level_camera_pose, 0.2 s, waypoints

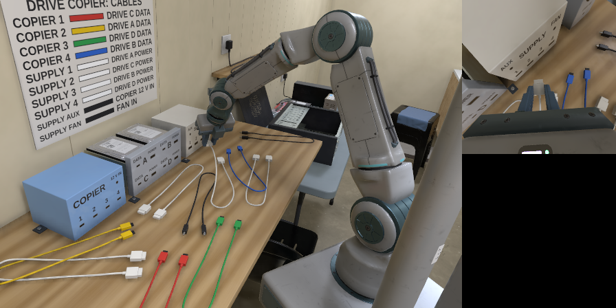R -44 480 986, -19 88 44, 91 0 41, 22. Base. Camera 548, 3 47 88, 100 -6 0
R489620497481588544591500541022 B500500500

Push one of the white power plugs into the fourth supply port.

R492619503474588540584500554000
